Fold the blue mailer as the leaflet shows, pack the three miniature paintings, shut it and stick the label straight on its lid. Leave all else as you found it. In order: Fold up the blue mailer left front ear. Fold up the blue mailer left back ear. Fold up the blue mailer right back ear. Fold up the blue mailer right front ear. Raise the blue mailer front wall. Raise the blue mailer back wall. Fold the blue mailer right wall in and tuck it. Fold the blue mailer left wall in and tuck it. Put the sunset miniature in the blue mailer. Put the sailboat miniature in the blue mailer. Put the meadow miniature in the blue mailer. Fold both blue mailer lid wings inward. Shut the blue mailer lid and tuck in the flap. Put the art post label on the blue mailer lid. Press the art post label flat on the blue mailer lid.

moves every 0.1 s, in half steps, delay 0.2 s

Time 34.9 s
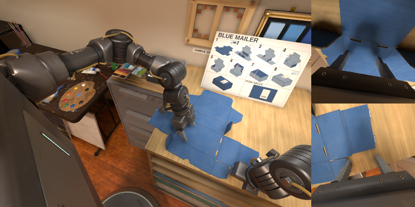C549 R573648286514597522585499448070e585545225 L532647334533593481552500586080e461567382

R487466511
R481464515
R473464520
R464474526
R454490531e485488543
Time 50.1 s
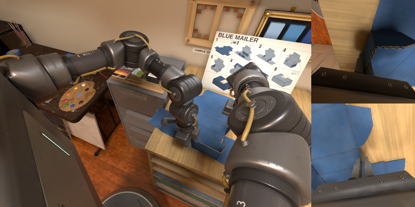C549 R577641337501600500584500446010e546553282 L530648318521597488552499585003e477564370

R504502500500500500497
hold
hold
hold
hold
R504502496502502498506
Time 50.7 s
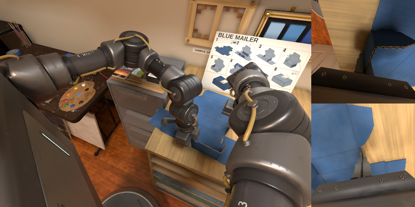C549 R576641337500600501585500447003e546553282 L530648318521597488552499585003e477564370

R501498492504502496500e532484476
R497496482508502493500e557482456
R493490480510500493500e572480442
R489488477512500493500e572482435
R485488477513498491500
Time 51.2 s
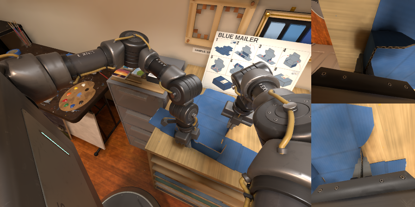C549 R576640335504600506584499446003e552550277 L530648318521597488553499585003e477564370

R485488477513498491500
R482494475512498493500
R482500473512498495500
R480502473512498495500
R482506475512498493500
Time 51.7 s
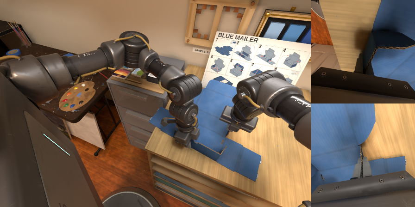C549 R573637331514597519584499445003e567546263 L530648318521597487553500585003e477565370

R480508475512496493500
R482512475512496493500
R482514475512498493500
R481520477512498493500
R483522477510498493500
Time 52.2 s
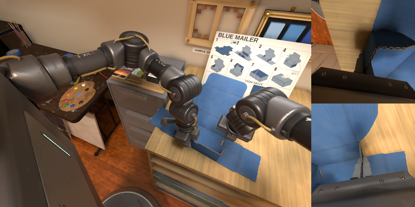C549 R570637325521592532584500445003e574547252 L530648318521597487553500585003e477565370

R485522481508496495500
R489522485506496496537
hold
hold
hold
